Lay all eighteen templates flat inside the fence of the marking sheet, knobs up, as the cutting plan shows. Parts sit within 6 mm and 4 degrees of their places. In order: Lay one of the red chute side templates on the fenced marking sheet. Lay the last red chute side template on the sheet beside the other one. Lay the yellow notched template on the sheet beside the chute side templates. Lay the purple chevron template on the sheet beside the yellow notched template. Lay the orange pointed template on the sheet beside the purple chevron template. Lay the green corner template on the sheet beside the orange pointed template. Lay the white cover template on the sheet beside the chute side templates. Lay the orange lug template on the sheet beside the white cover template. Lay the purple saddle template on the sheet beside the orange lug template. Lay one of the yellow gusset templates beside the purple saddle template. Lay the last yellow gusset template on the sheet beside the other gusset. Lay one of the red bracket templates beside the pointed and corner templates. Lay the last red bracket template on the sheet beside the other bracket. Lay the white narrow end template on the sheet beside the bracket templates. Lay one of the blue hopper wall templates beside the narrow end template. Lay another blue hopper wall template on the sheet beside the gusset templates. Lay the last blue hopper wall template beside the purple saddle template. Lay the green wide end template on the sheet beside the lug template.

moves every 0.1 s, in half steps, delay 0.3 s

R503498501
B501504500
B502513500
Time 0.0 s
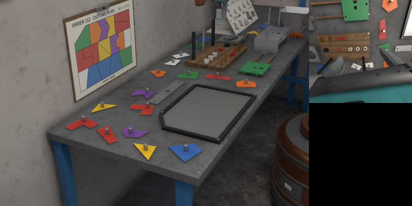C526 R572621692500600500465500406110

R501498497 B504525500
B506538500
B509549500
B510557500
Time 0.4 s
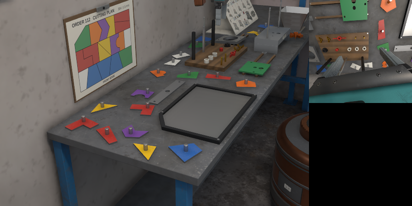C526 R570621690500600500465500406110

B511562500
B511564500
B511563500
B510560500
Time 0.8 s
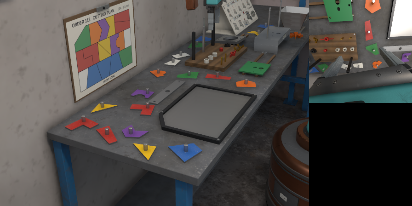C526 R559622671500600500465500406110

B509555500
B508546500
B506535500
B504523500
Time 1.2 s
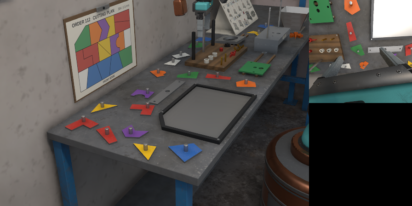C526 R544621645500600500465500406110

B502511500
hold
hold
hold
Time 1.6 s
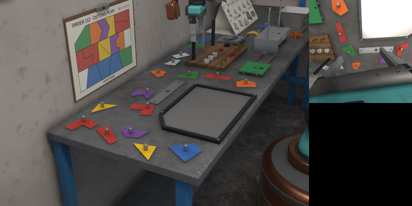C526 R539621636500600500465500406110

hold
hold
hold
R491502487500500500460
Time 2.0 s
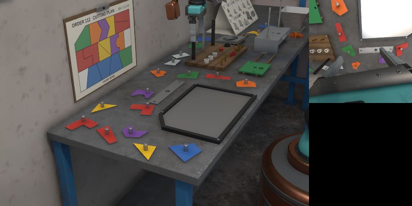C526 R539621636500600500465500406110

R475510471501500502460
R449522443501498502460
R430532420500498500460
R413538402500498500463
R405542393500498500500
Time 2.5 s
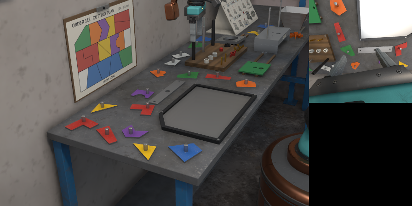C526 R537622634500600500465500406076

R402542390498496501500
R401542388
R401544388
R401544388498498501500
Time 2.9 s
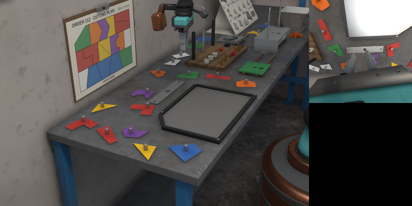C526 R523629618500600501466501406030

R402544390498496501500
R402542390
R401542391
R401542391498498501500
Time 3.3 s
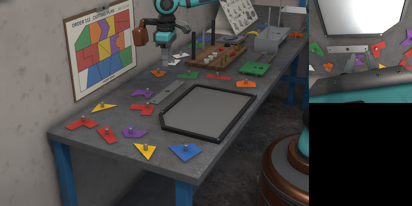C526 R503638595500600500468501405030

R401544391498496501500
R403544392
R403544392
R403542392500498500500
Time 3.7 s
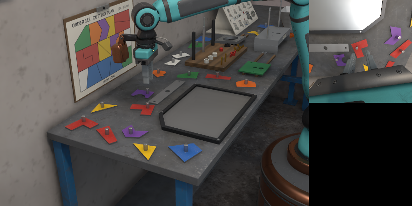C526 R487645578500600500469500405030

R409542400500496500500
R419540410
R436536428
R453530445
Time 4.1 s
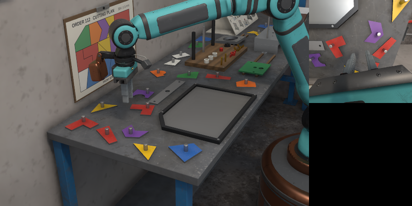C526 R470653558500600500471500404030

R468526464
R482520478
R492512488
hold
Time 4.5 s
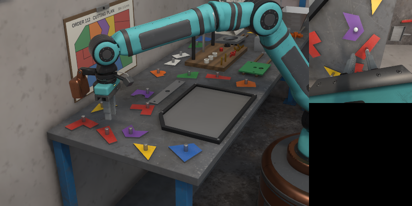C526 R457661544501600501473501404030

hold
hold
hold
hold
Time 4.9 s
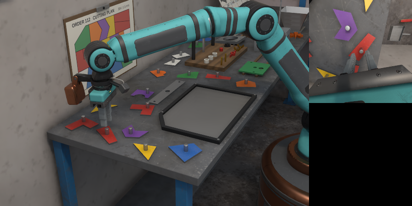C526 R454664541500600500473500404030

R504496502
R504494502
hold
R504494502
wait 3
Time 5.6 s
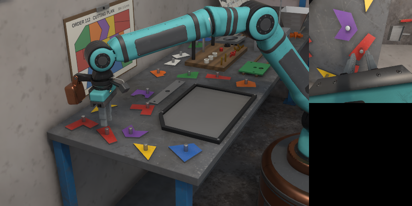C526 R454663541500600500473500404030

R502514499
R502530496
R502544496
R503544498
R503532501
R503516501498500501470
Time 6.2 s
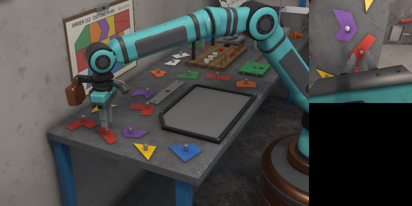C526 R454667541500600500473500404030

R503504501
hold
hold
R501494502
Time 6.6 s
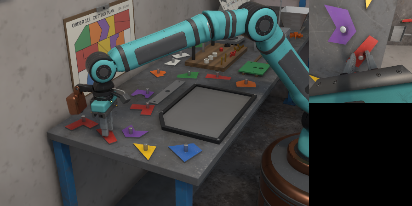C526 R455673540500600500473500404024

R501478502
R504458502
R510438508501504502500
R522430519501510502500
R551434545500522500500
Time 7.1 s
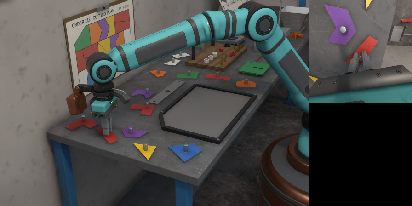C526 R455672540500600500473500404013

R581446575500532500500
R606464597500538500500
R615478608500542500500
R619490610500542500500
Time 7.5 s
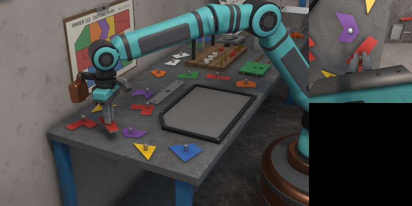C526 R458662543500600500467500406013

R620494611502544499500
R620496611502544499500
R620496611502544499500
R620496611500542500500
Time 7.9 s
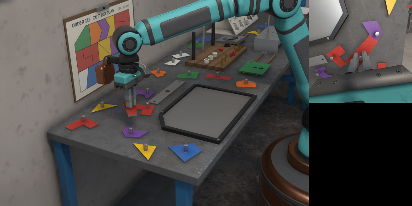C526 R477657562499600500445499417013

R620496611500542500500
R620496611502542499500
R620498611502544499500
R620498611502544499500
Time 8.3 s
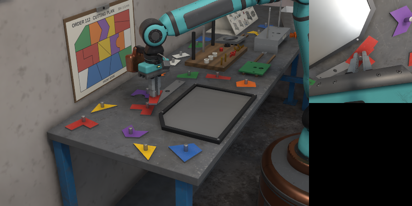C526 R498657582499600500424499435013

R618500608502542499500
R606506597502536499500
R588514582502528499500
R562524559502518499500
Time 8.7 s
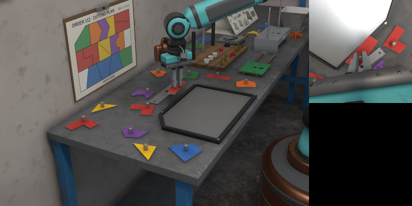C526 R519658601499600500410499457013

R538532537
R517536517
R506532505500500500500
R503520501
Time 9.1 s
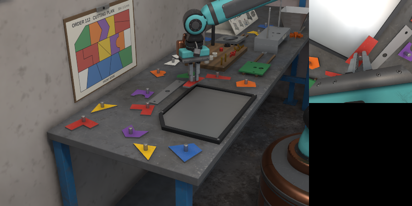C526 R536661618500600500403500476013

hold
hold
hold
hold
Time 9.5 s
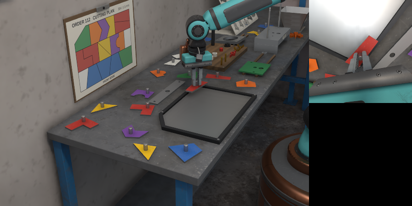C526 R537666619500600500403500476013

hold
hold
R500498500
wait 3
R502508499
R502518499
R502522499
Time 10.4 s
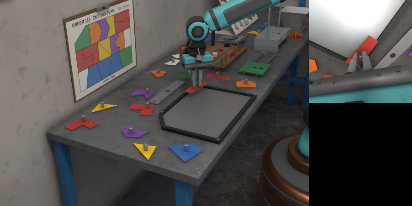C526 R537667619500600500403500476013

R500518500
R499512503
R499506506
hold
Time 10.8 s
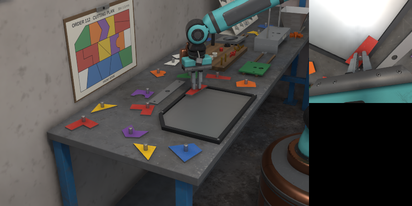C526 R537670619500600500403500476013

R502498503
hold
hold
R502498503500500500517
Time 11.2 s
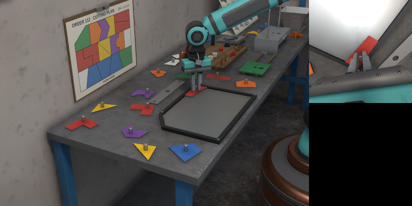C526 R536671619500600500403500477013

hold
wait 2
R502490499
R502474499
R506458505
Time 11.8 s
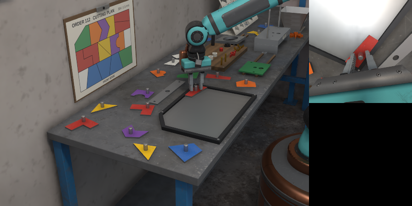C526 R536672620500600500403500477030

R514446517500496500500
R533448541500490500500
R556458571500482500500
R576470596500478500500
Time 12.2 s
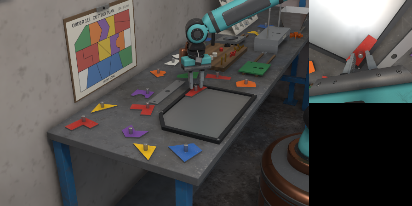C526 R537668620500600500403500477030

R587484612500474500500
R587494612500474500500
R580500605503476501500
R567506587503480501500
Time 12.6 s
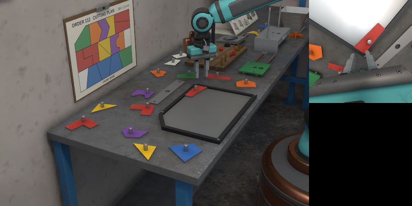C526 R546660633500600500406500466030

R556508571502486499500
R541512552502492499500
R528514534
R517512517
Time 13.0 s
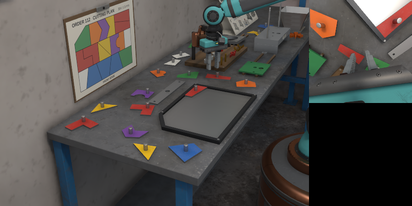C526 R558660649499600500411499454030

R508508509
hold
hold
hold
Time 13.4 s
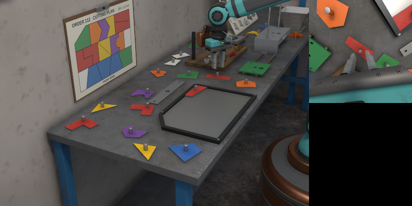C526 R564663656500600500413500451030

R501514497
R501532497
R501546497
R502546499
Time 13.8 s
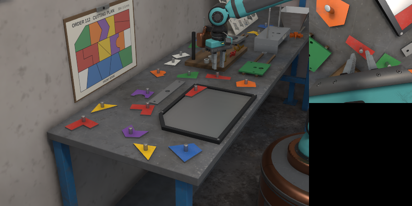C526 R564663657500600500413500451030

R502534499
R502518499500500500470
R502506499
hold
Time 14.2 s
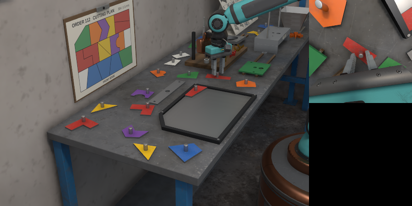C526 R564671657500600500413500451030

hold
R502496499
R502480499
R501458497500496500500
R499424491500478500500
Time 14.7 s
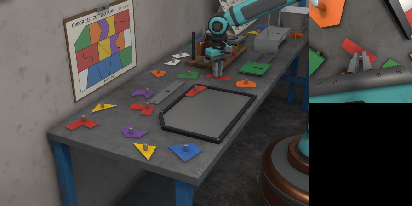C526 R564673657500600500413500451013

R491402480500458500500
R478400450500436500500
R464416420498420501500
R452444392498410501500
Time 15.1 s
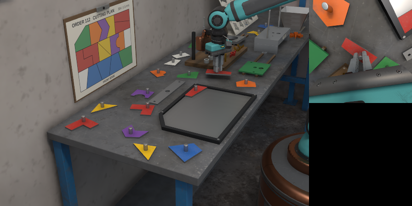C526 R563662655500600500419500442013

R444468376498404501500
R440490367499400498500
R440508367497400499500
R445530378497408499500
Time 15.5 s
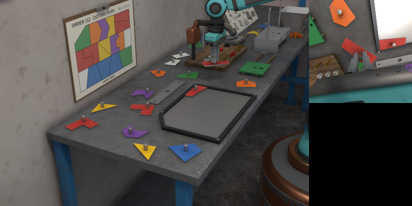C526 R557651642500600501453500412013

R455550395498422501500
R468564429498448501500
R486568461498470501500
R495558486
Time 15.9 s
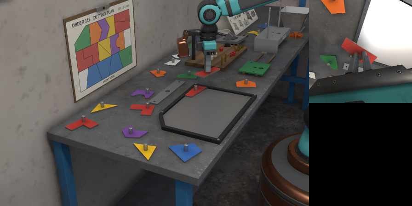C526 R547653619500600501510501401013

R501542497
R502524499
R503510501
hold
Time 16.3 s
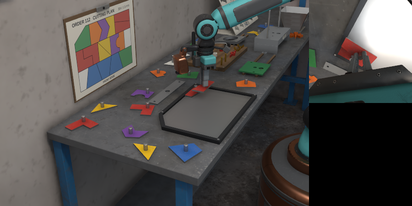C526 R544665612500600500529500404013

hold
R500506500
R500514500
R500520500
R501518502
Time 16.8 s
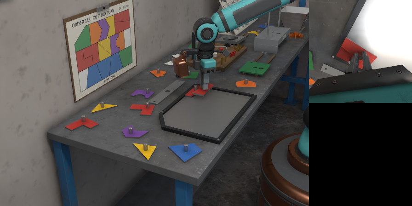C526 R544667612500600500528500404013

R502512503
R502508506
hold
hold
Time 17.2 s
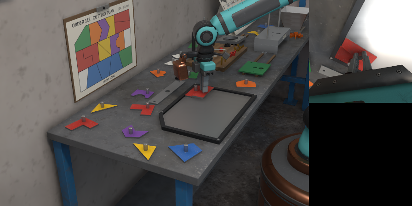C526 R544670612500600500528500404013

hold
hold
R502498499500500500517
hold
hold
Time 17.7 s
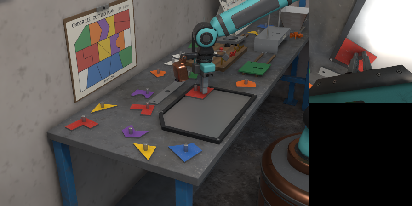C526 R544671613500600500528500404013

hold
R501488502
R501472502
R504454509
R510442525
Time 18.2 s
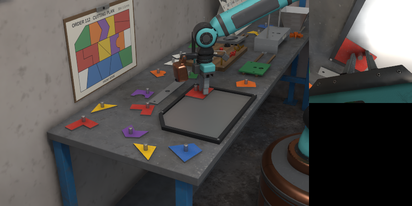C526 R544671612500600500528500404030

R519438555500498500500
R527444593
R536454623500496500500
R542464641500496500500
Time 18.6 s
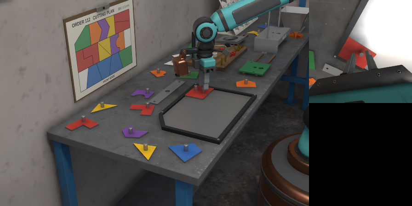C526 R544665614500600500528500404030

R547472645500496500500
R552480646502496499500
R558484644502496499500
R564488643503494501500
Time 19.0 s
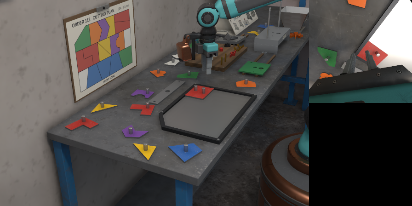C526 R549656633500600499530499405030

R568494640
R572498640503496501500
R574500639502496499500
R577500636503494498500
